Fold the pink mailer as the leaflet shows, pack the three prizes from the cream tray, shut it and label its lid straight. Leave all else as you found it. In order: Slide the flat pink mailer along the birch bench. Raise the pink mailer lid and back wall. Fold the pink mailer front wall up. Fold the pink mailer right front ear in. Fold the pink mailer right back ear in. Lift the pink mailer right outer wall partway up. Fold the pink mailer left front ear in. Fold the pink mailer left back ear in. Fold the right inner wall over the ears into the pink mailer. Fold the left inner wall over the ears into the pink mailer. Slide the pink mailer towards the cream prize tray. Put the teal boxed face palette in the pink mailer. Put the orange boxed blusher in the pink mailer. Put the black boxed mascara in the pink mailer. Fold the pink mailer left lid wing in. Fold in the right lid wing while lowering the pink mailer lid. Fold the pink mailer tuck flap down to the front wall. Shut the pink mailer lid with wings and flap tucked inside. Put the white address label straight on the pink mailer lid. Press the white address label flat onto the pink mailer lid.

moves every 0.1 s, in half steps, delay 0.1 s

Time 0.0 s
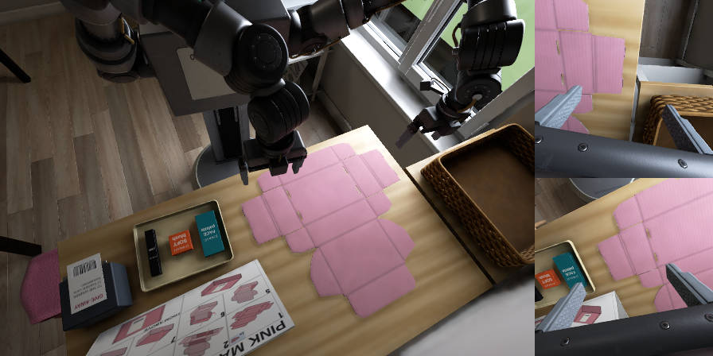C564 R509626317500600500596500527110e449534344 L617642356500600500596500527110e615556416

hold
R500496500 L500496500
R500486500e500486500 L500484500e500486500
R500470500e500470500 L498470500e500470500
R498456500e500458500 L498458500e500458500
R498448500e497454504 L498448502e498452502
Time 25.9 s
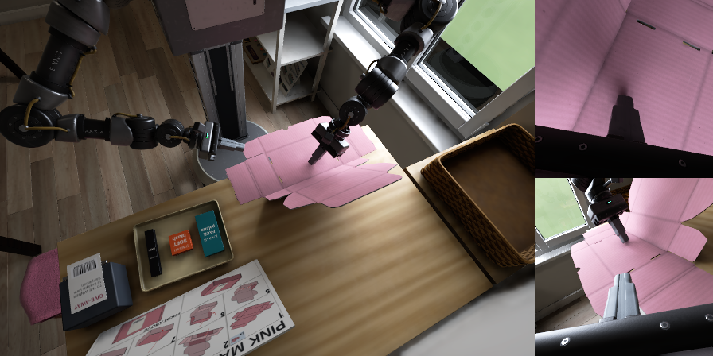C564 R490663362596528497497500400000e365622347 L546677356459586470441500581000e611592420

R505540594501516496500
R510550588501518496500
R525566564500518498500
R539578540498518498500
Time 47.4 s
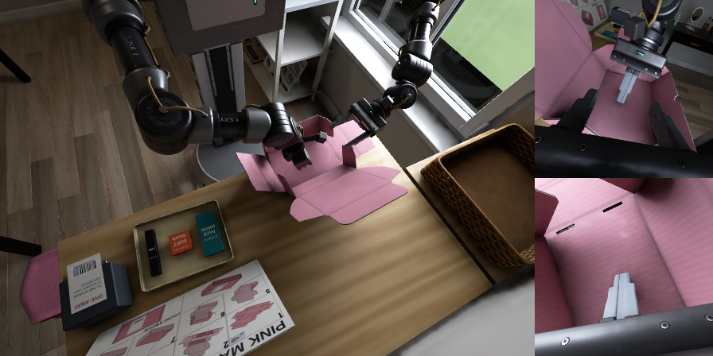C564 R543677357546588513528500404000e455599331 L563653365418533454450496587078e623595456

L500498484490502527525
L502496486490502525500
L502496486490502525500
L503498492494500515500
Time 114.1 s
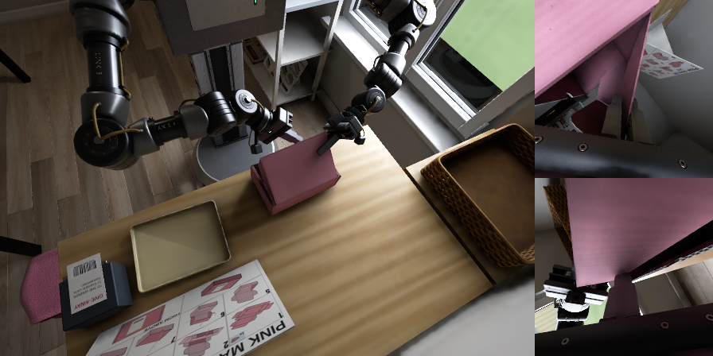C564 R534651359582557495443582504000e422612326 L544647346430525433528423442008e618609448

R494520489500500502500 L493514507480502495500
R491526491 L491520509475502492500
R493524495 L490522511473502492500
R494522501498500500500 L492524513471502490500
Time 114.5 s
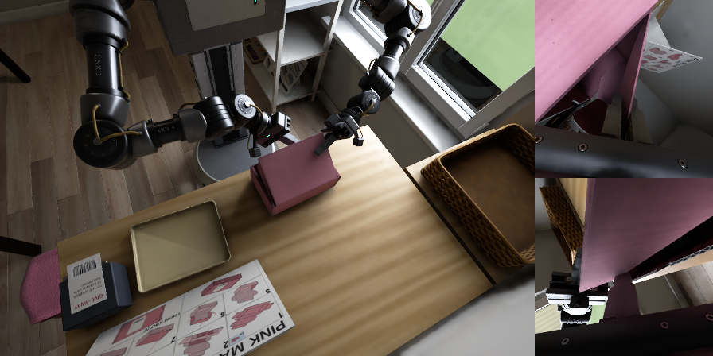C564 R532655358582558495442582504000e420614326 L543649347432520430523414454008e617612450

R493518507 L492526513471500490500
R490496517 L495520509481500493500
R489466523 L495512507
R487446506 L497506506498502500500
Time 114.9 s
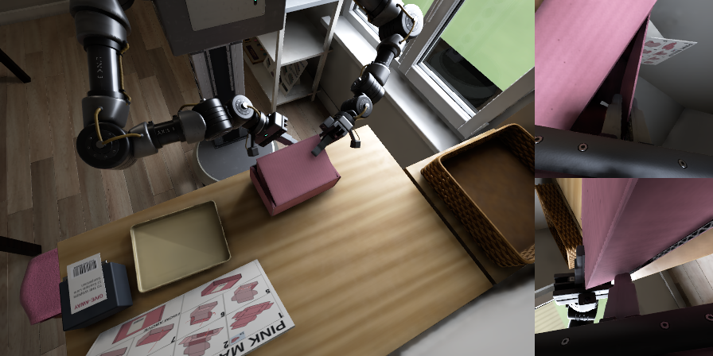C564 R531656361581558495442582503000e419617328 L542653349433512427517407468008e615618452

R484442484
R486450460 L500504502
R490460444e477444478
R497480437
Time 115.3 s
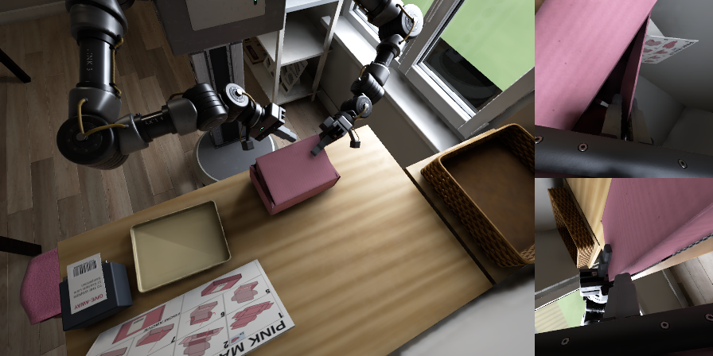C564 R528645357582557494443582503000e418607324 L541653349433512427517406469008e614618452

R503498436
R498514457
R490522482 L500502502500500502510
R490518499
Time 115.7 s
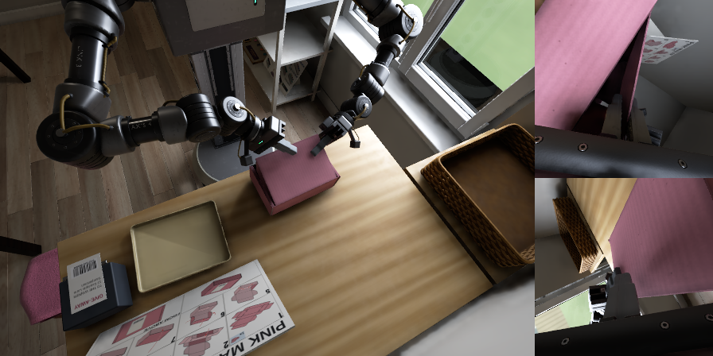C564 R527646346582558495443582503000e413603322 L541653349433513427516406469008e615618452

hold
hold
L502500500
L511502506
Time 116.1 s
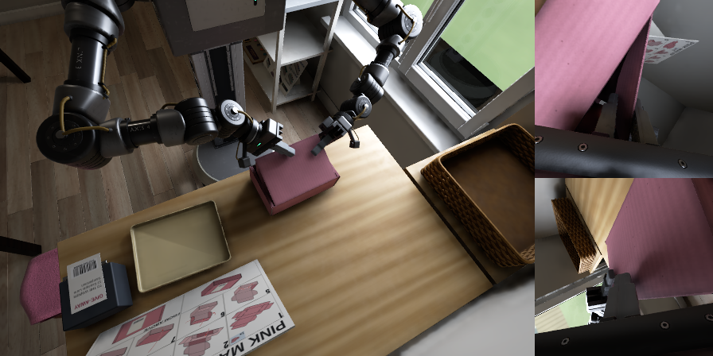C564 R526647346582557494443582503000e411605323 L541653349432512427517407469018e614618452

L524504514
L539504522e513480522
L553504528
L562502529
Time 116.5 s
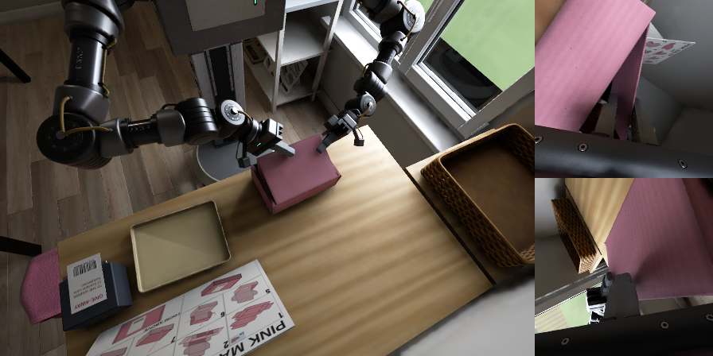C564 R526647346582557494443582503000e411605323 L547654353432512427517407469018e616617455

L561502527502502498496
L545498511506502489500
L526492490507502477495
L508486473511504469500
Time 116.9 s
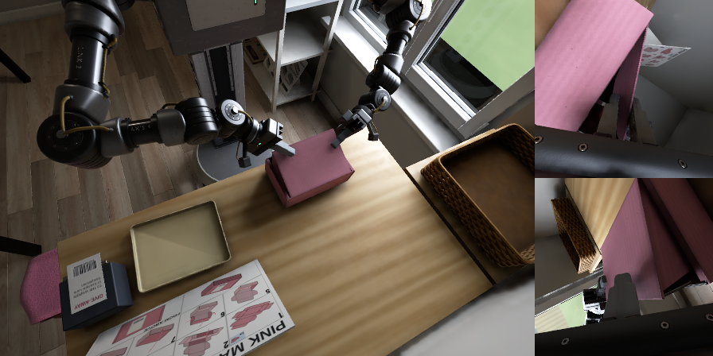C564 R526647346582557494443582503000e411605323 L558654356433517428512407466011e619611461

R498502500 L497486465513504466497
R497516508 L491482464511504465500
R496532516 L491482464511504467500
R497540520 L489482464511504467497
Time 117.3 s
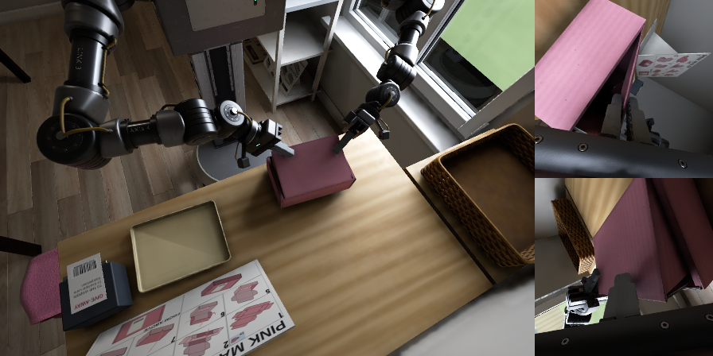C564 R526649347582557494443582503000e411606323 L558651350437539432488410459009e621602454

R499540520 L489484462513504466495
R503542523 L492488458515500464494
R503548525 L492490454517496466494
R501556522 L494492461516494476493
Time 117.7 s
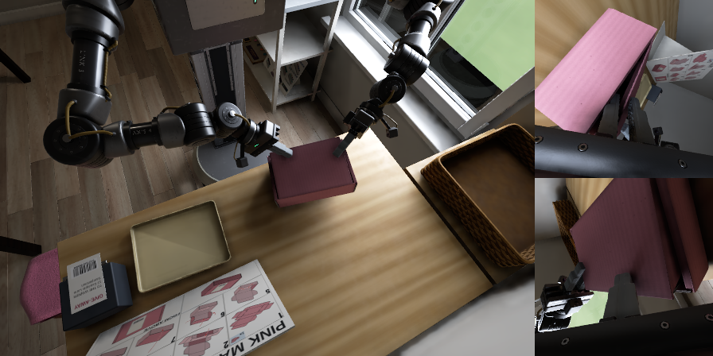C564 R525651348583555492445584504000e409611325 L557647344445556438465417456014e621595444

R504562527 L494496473512492490492
R506564529 L497498481510490497492
R505502497500500500510 L504502499500500502492
R503502496502500502505
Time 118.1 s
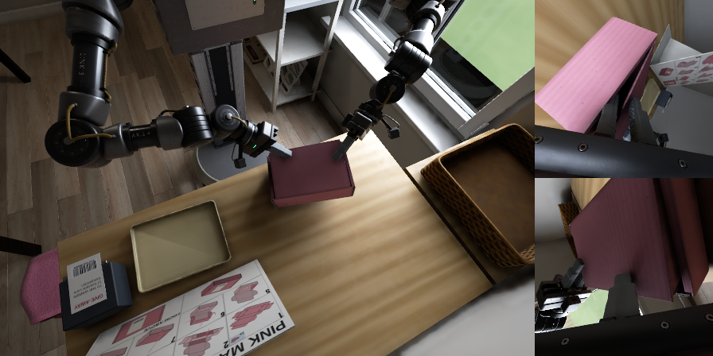C564 R525651347585552490448585504000e407614327 L557647342449560439458420456016e620592438

L502504498506498499493
L498500500508498497493
R502512502499498504500 L498502500508498499493
R502506500 L500504500508498499506
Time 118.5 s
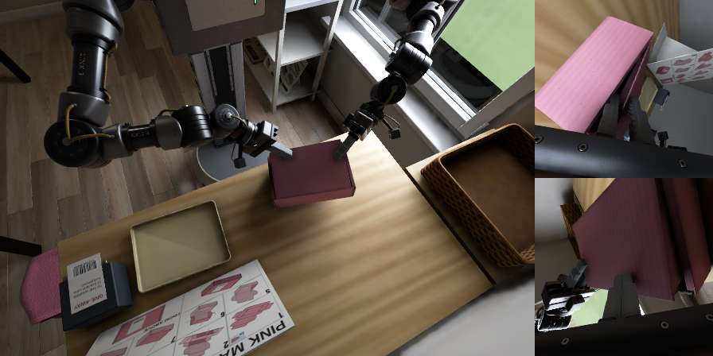C564 R525650347585552490449586505000e406614326 L557647342448558438459419458014e621592440

R502488500499498504500 L500506500508498499500
R496474499499496504509 L502508500508498503500
R486472496501494504500 L504508499503498508500
R477480491501492504515 L504510499496498514500
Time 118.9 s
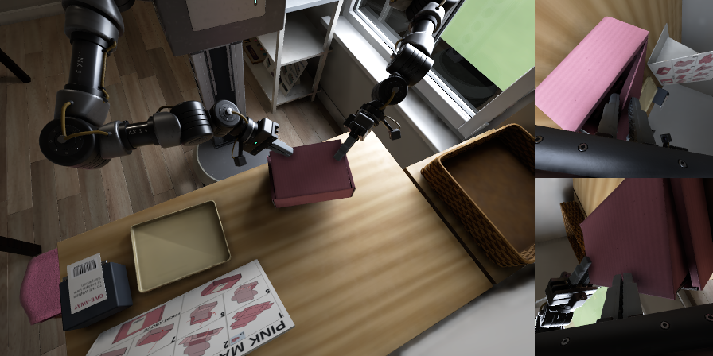C564 R525646347584553492447585504008e407611325 L558647342446558439462419456014e621592440

R473488488501490504500 L506512501493496517500
R471494488501488504508 L510512501493496519506
R472494486499488504500 L510510499493498521500
R472496486499490504511e470472496 L510510499493498521506
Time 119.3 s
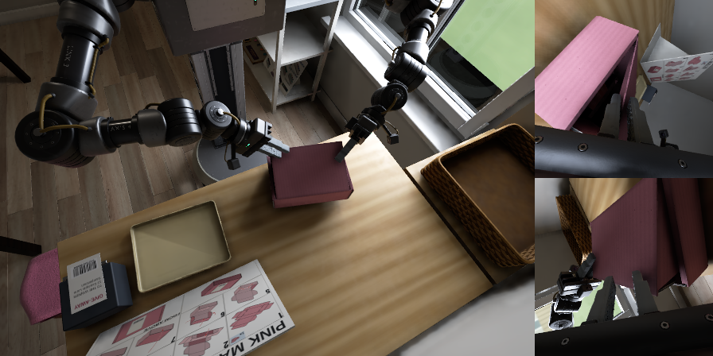C564 R519644344583556498444583500025e402604323 L559649342441548435474412460010e620598444

R472496486501490504500 L510508499493498521506
R475502488501490504500 L512510500493496519506
R485510494502492502500 L508510499491496519506
R494516497 L508512499493496519500
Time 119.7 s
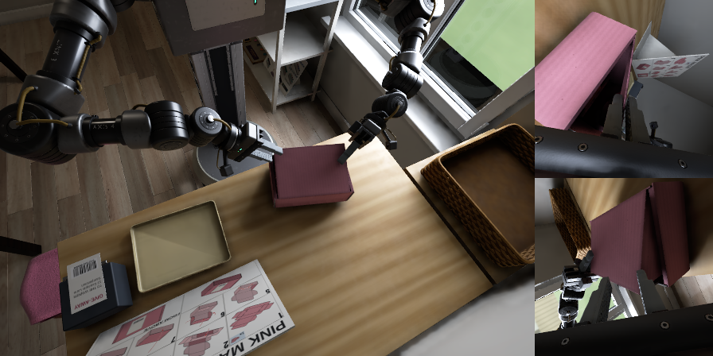C564 R514644342582558504442582497035e397600323 L561652342436535432488408464006e620604447

R502520500500498500500 L508514499493496519506
R506520501500498500503 L508514501496498516500
R506520501500500500500 L508516503498498512500
R506516499 L506514501
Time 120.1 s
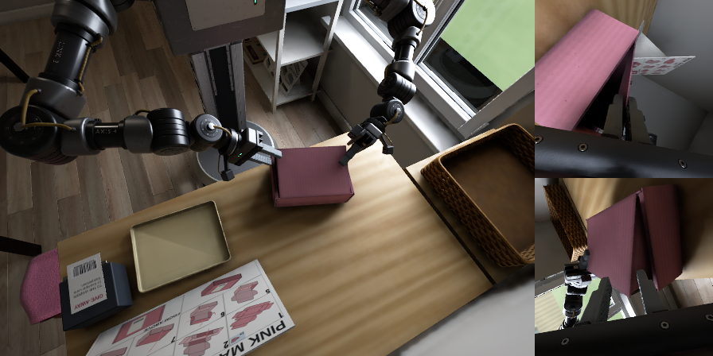C564 R514648341581558506442581496035e396602323 L563654342433524430500406467006e618610449

R504510499 L504510501499500504500
hold
R500502500
hold
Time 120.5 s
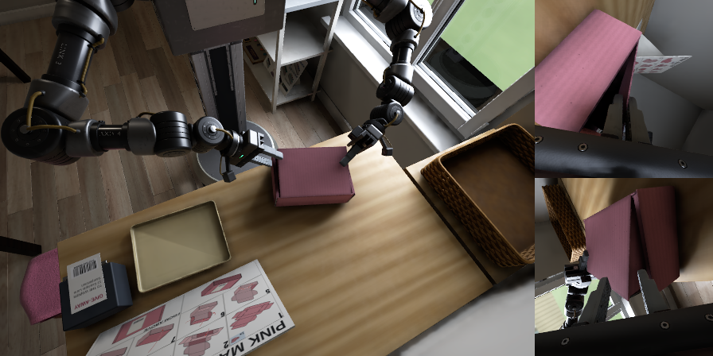C564 R515649341581558505442582496038e397603324 L563655342432521429503405469006e617612450

hold
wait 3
R503500496
hold
hold
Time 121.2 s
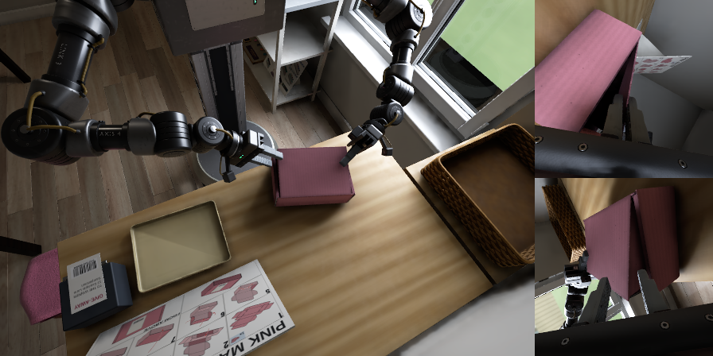C564 R515649341581558505442582496038e397604324 L563655342432521429502405469006e617612450

hold
R510508501500500500503 L500506500504498501490
R518514501500502500500
R522518501
R520516501500502498500 L502504500502500500500
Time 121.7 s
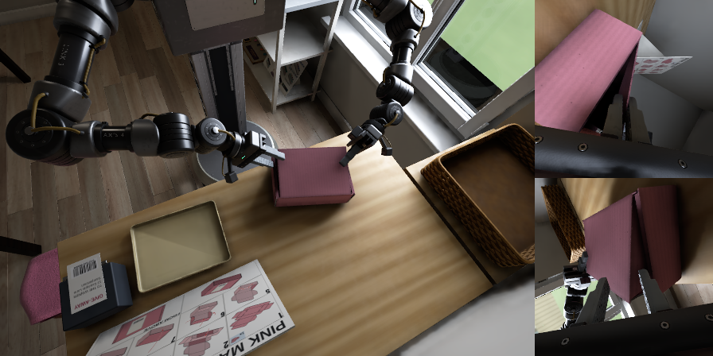C564 R516651341581558505442582497041e399605324 L563655342433522429502405468006e617611450

R514516500
R506516501500502500500
R502516500
R502516500 L500506500504500503510
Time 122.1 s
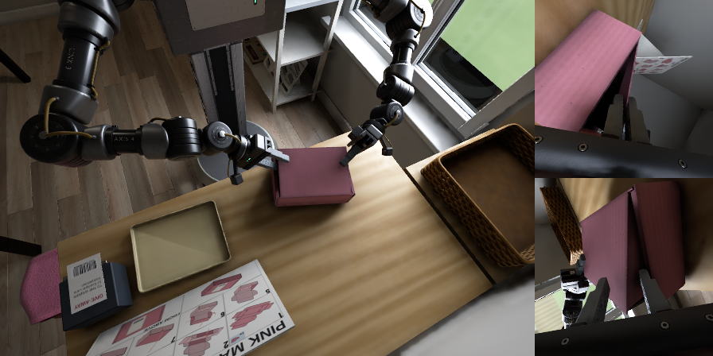C564 R519654342582557504443582497041e401608325 L563655342433522429502405469005e617611450

R502514498
hold
hold
hold
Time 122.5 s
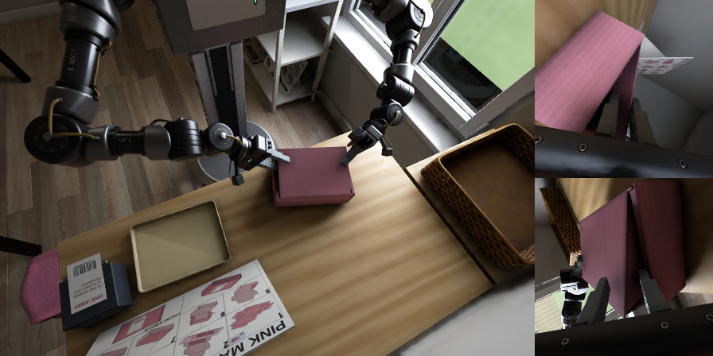C564 R520655342582557504443582497041e401609325 L564656342433522430502405468016e617611450

hold
L502498500
L511496506
L525494512
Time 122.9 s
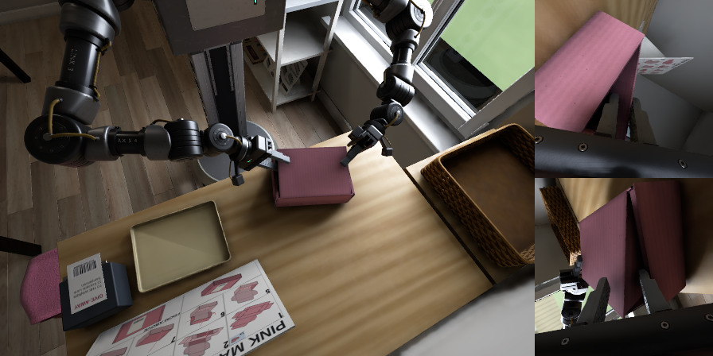C564 R520655342582557504443582497040e401609325 L564655342432522430503406467016e617611450

L532496517
L536494517
L538494520
L542492520
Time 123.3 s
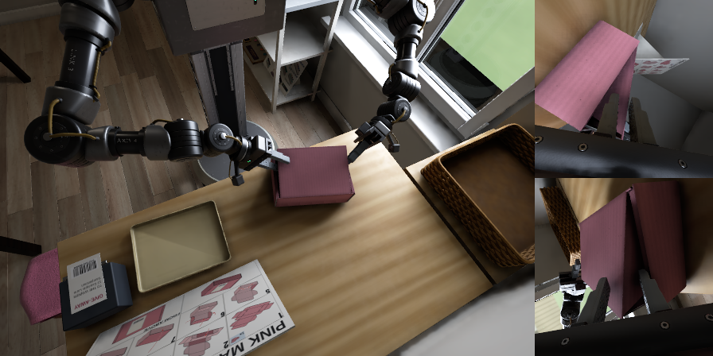C564 R520655341582557504443582497040e401609325 L570654346433522430503406467015e619609453

L544494520
L540494520
L525496512
L510498503
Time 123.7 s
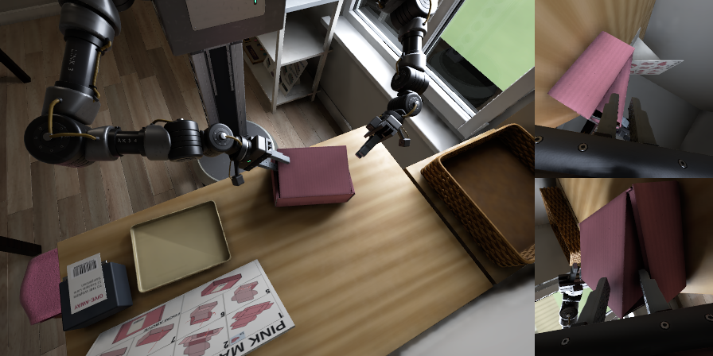C564 R520655341582557504443582497041e401609325 L579653350433522430503406467015e620607458

hold
hold
hold
L492482501502506488495
L483462504503514476492
